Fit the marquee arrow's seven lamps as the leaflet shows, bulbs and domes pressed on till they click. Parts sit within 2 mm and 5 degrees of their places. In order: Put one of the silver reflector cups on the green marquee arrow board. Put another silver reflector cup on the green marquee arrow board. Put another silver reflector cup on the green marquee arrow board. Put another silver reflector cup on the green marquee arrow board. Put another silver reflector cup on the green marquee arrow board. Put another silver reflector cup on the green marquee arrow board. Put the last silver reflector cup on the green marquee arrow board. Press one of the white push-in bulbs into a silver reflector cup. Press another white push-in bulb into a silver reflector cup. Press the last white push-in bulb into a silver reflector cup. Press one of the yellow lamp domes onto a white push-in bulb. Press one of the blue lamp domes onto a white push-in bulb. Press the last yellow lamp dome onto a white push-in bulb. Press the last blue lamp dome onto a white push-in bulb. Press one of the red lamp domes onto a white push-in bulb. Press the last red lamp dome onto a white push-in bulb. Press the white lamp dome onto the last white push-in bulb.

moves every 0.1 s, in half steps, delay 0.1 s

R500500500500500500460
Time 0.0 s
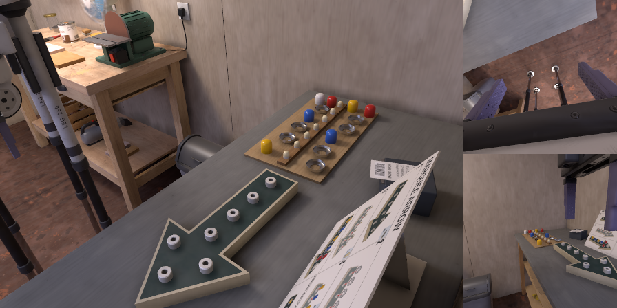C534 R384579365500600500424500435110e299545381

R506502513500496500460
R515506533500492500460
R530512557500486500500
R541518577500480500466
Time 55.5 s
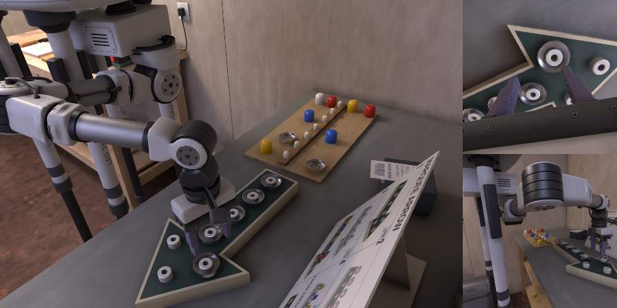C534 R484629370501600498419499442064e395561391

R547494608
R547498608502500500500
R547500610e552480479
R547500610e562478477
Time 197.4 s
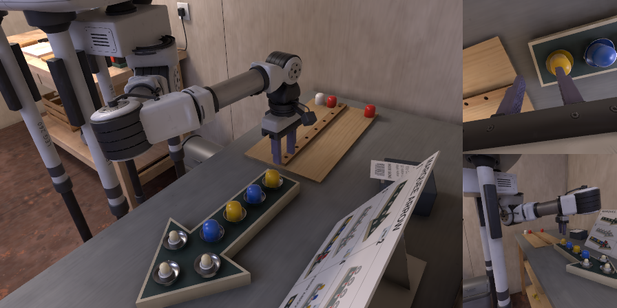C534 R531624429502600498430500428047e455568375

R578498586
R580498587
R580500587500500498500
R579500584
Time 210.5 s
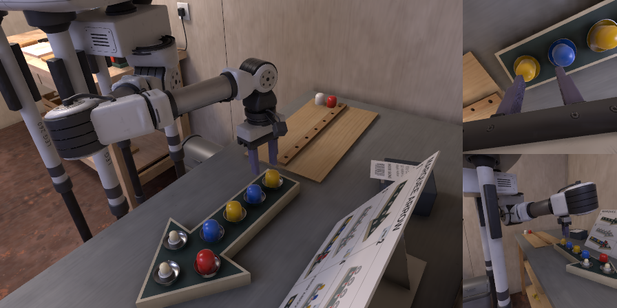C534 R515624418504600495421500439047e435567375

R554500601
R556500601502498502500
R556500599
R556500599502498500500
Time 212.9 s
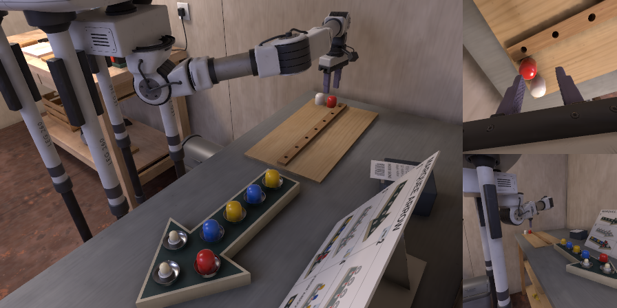C534 R584631535499600499424499435047e533570460

R515534520
hold
hold
hold
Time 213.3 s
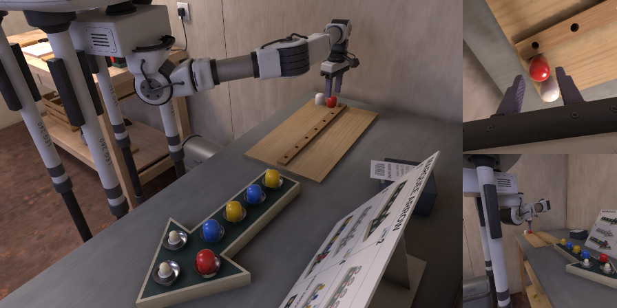C534 R586636537500600500424500435047e534573464

hold
R502522500
R504540503
R502546502
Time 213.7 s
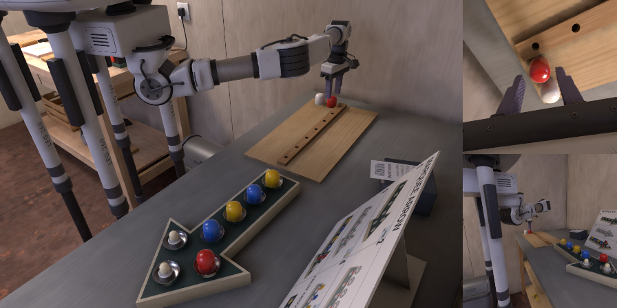C534 R586641538500600500424500435047e534575464

R500534500
R500520500
R500508498
hold
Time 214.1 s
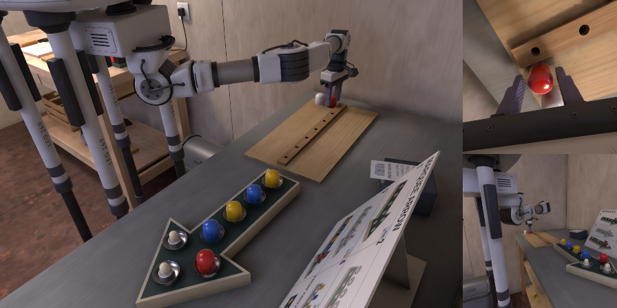C534 R586644538500600500424500434047e534577464

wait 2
R500500502500500500460
R500500502500500500460
R500500500500500500460
hold
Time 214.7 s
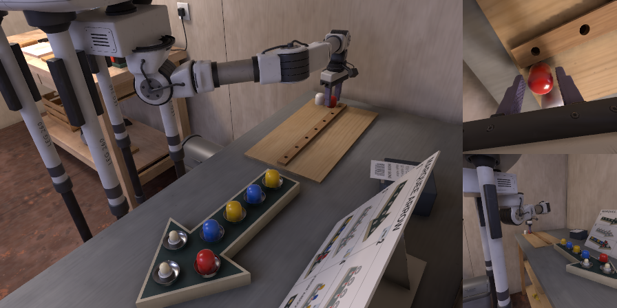C534 R586644538500600500424500435038e534577464

R500500500500500500462
hold
R500490500
R500470500
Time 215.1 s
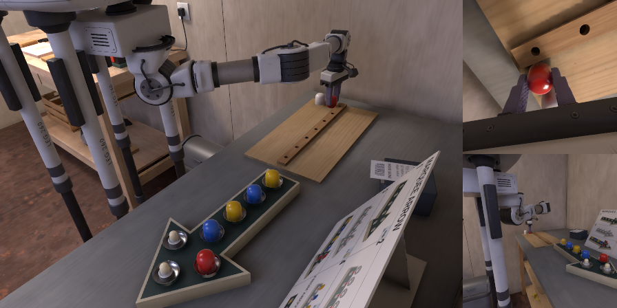C534 R586644538500600500424500435035e534577464

R498448498
R497430495
R490428486
R480434471
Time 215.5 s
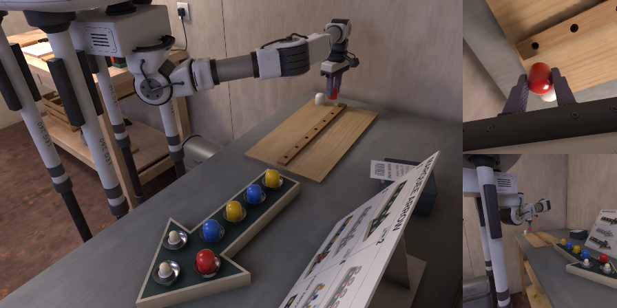C534 R585631537500600500424500434035e534570462

R465450450
R450462430500502502500
R440478414
R435490406500502502500
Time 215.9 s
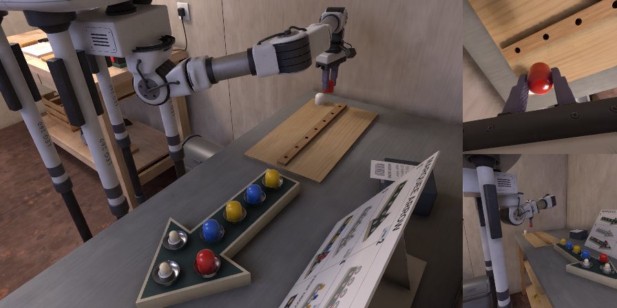C534 R576623524500600500424500435035e531564446

R433498403
R433500403
R433500405500502502500e456498399
R433500403
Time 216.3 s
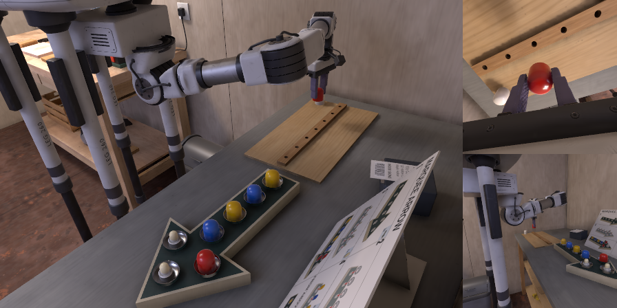C534 R562623505501600500423500436035e522562424

R433502403500502502500
R433502403
R435500404500502502500
R435500404
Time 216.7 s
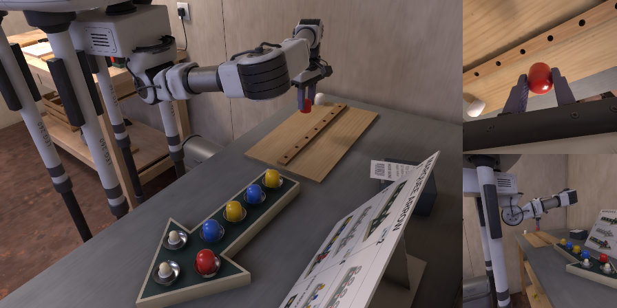C534 R546623483500600500422500437035e509562404

R435502404
R435502404500502500500
R435502404
R435500404500502502500
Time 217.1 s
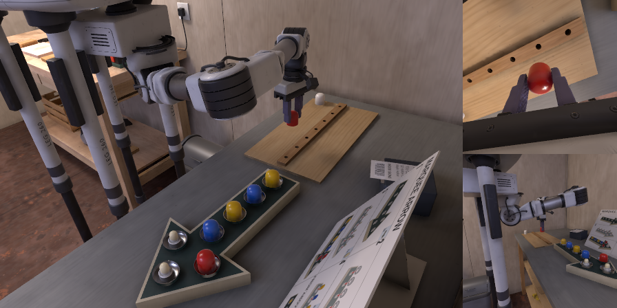C534 R534623467501600500422501438035e489562388

R435500404
R435500406
R433500405498502500500
R433500405
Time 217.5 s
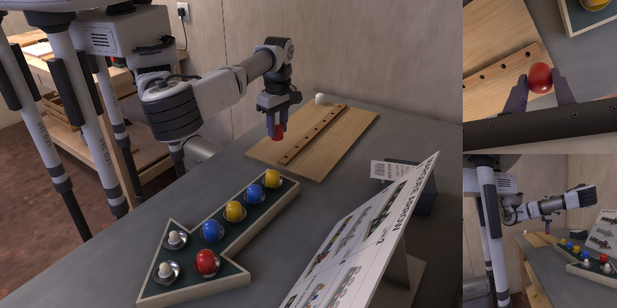C534 R519623445501600500421500438035e463565378

R435500406500502502500
R435500406500502502500
R433500405
R431500407
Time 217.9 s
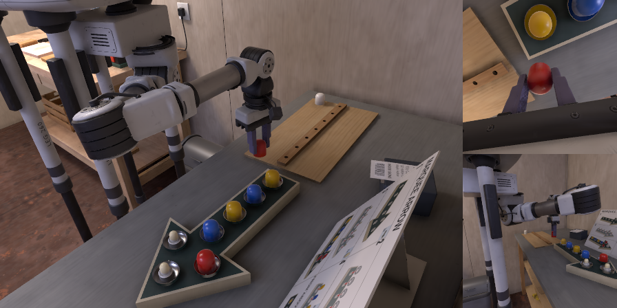C534 R507623429500600500421500439035e434570375

R431500407
R433500407500502502500
R433500407
R431500409
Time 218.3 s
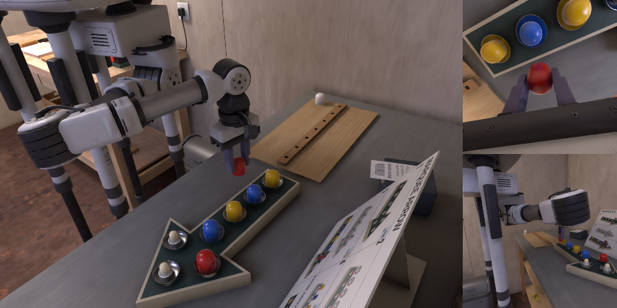C534 R492623410500600501420500440035e407576382

R429500409498502500500e395504555
R428500411e404482561
R426500410e416486560
R426500410500502500500
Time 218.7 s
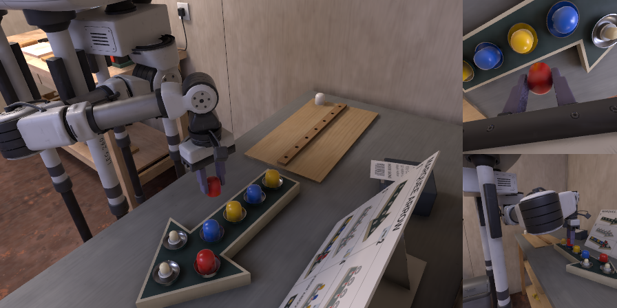C534 R477623392500600500420500440035e387575394

R428502415
R433506421500502502500
R441508435
R455508449e479518521
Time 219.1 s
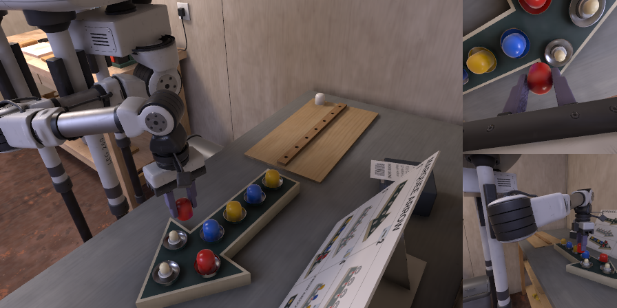C534 R462624377500600501419500441035e377578403

R472508468e488528510
R488504486
hold
hold
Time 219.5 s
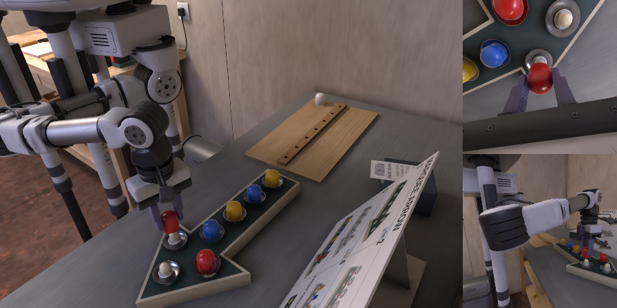C534 R458625373499600501419500441035e376582404

hold
R502520498498500500500
R504538499498500498500e500538502
R502544498e502550502
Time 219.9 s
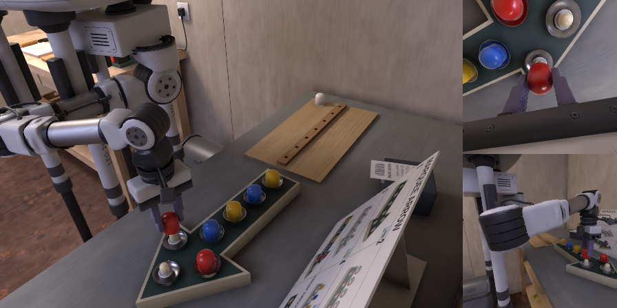C534 R459628373500600500419500441035e376585405

R500538498e506552501
R500528500e502536502
R502522500e500522502
R500518500e502522502
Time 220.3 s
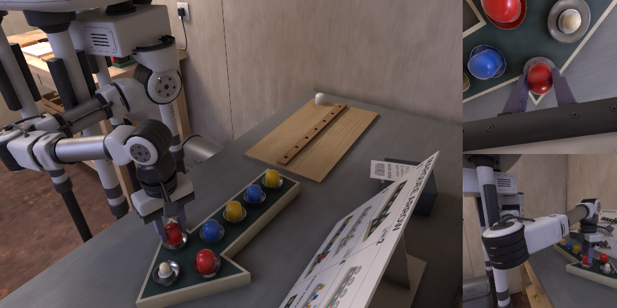C534 R459635373500600500419500441035e376593405

R500518500e504532503
R500520500e506536503
R502520500e506534503
R500522500e503526505
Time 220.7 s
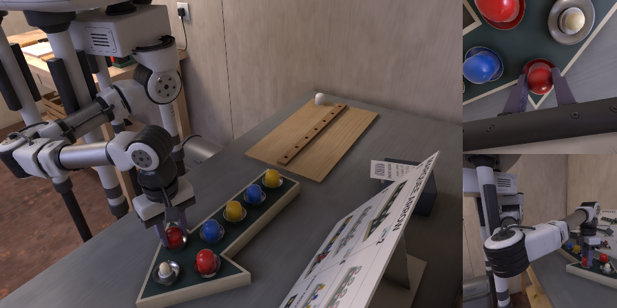C534 R459637373500600500419500441035e377598405

R502526500
hold
hold
R502510500e496496501
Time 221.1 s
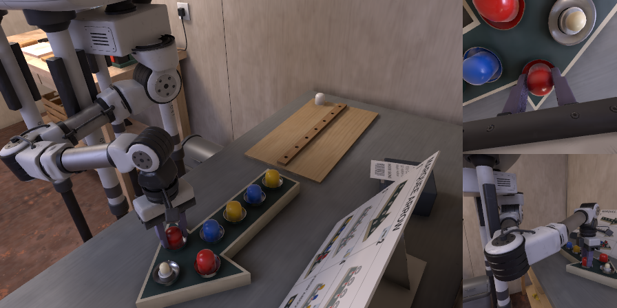C534 R459638373500600499419500441035e377600406

R502502500e498482498
R502496500e494480499
R502490500e498488498
hold
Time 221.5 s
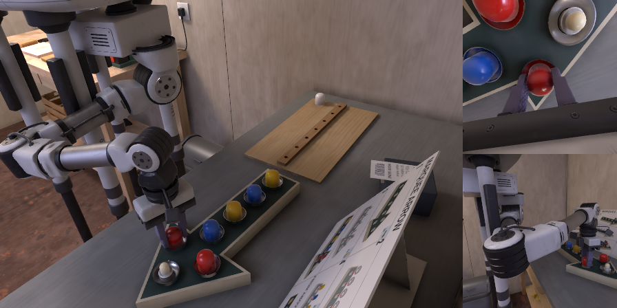C534 R459638373500600500419500441035e377597406

hold
hold
R500492500500502500512
hold
hold
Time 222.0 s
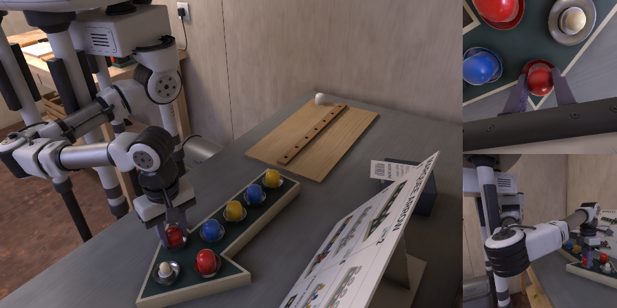C534 R459637373499600500419499442035e377597405

R500494500500500498500
hold
hold
R500498500
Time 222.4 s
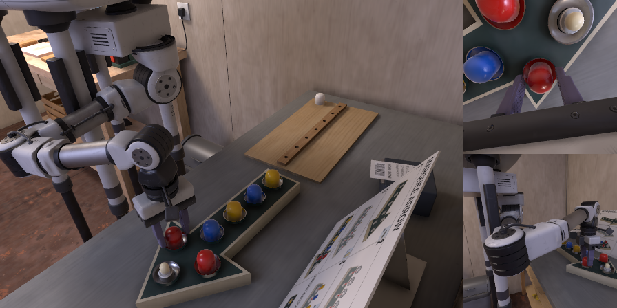C534 R459636373500600500419500442047e377596405

R500480500e496468497
R502458502e497436493
R508450511e497422493
R521456523
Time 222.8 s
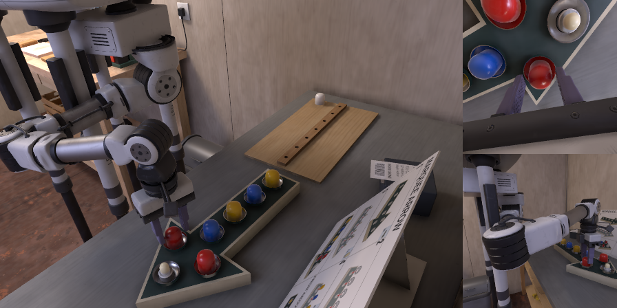C534 R459631373500600500419500442047e376586404

R542464543
R560476561e535454467
R572486577e547456458
R575492584
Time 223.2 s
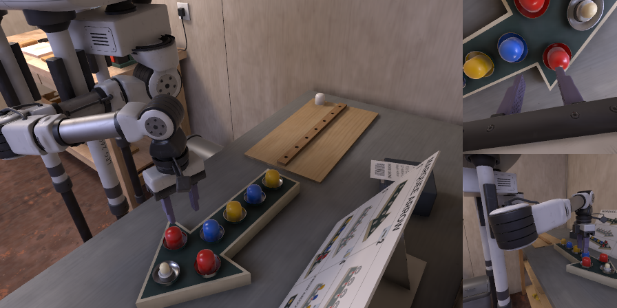C534 R469624382500600500419500442047e382577398

R576496586
R577500584
R576502586
R574502588
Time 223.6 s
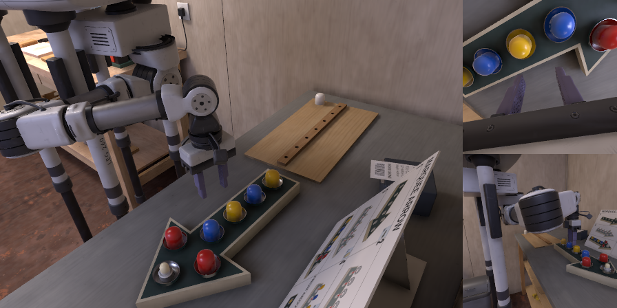C534 R485624399500600499419499442047e398573386

R572500589
R570500589
R569500591
R569500591
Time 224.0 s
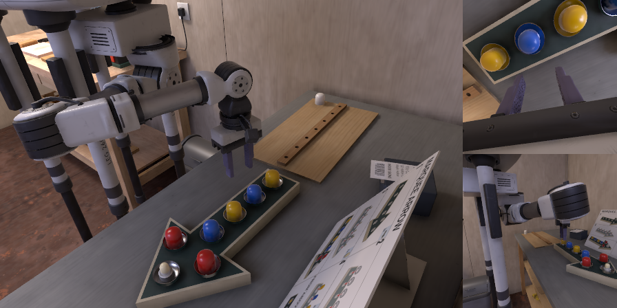C534 R500624417500600499419499442047e422568377

R569500591
R568500591
R567500593
R565500594
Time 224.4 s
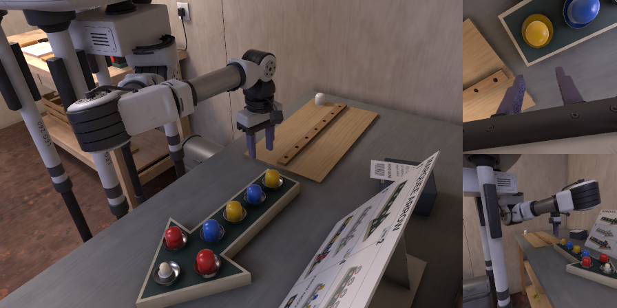C534 R514624435500600499419499442047e451563376

R565500594
R563500594e632506538
R563500596
R560500598
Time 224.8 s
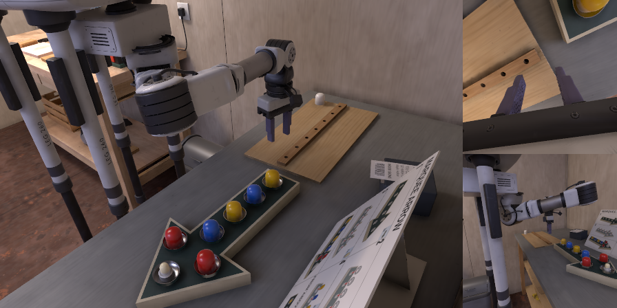C534 R530624456500600499419499442047e478563383

R558498598
R558500600
R558500600
R556500599
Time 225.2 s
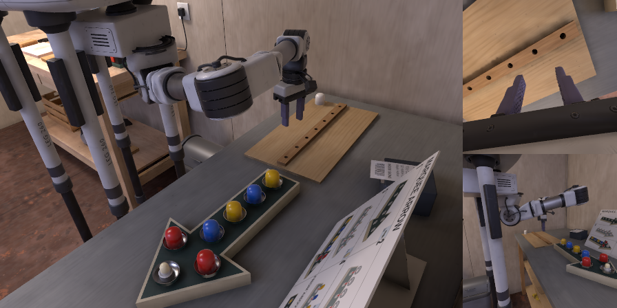C534 R541624474500600499419499442047e501561397

R554498599
R554500601
R552500601
R552500603
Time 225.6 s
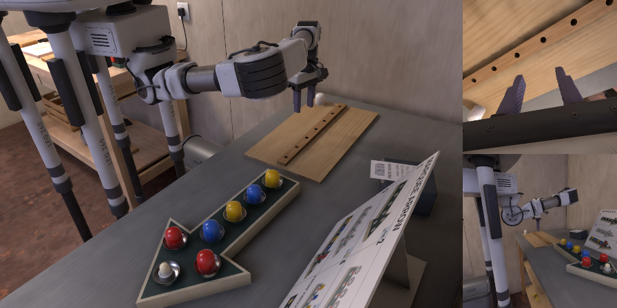C534 R552624494500600499419499442047e517561415

R550500602
R550500602
R547500604
R547502604
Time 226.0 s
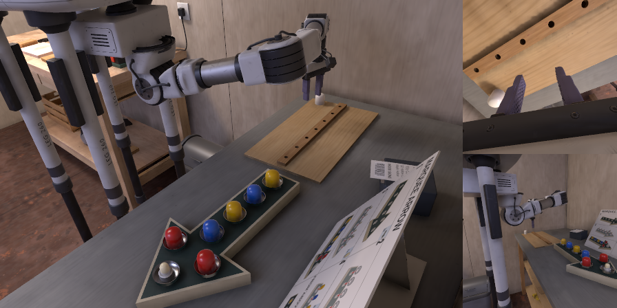C534 R563624514500600499419499442047e527562436

R545508604
R544520599
R537536590
R531548575
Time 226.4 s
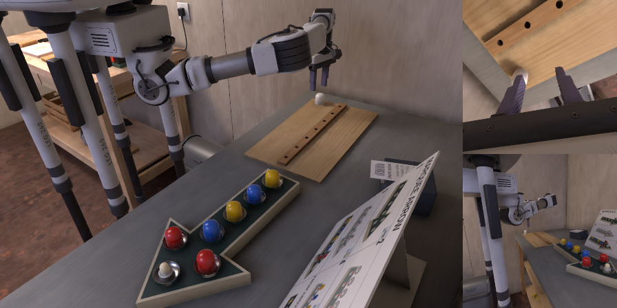C534 R572626535500600499419499442047e533566457

R523550552
R515542533
R508526513
hold
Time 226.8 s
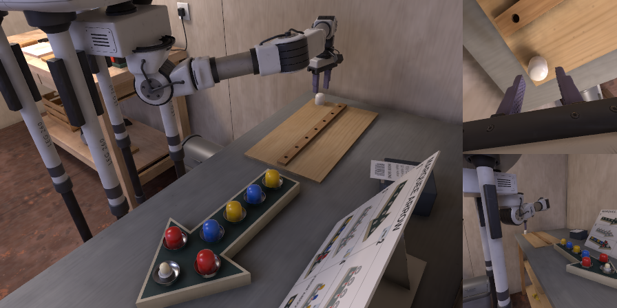C534 R576636545500600499419499442047e534571467

R500500500
hold
hold
R500520500
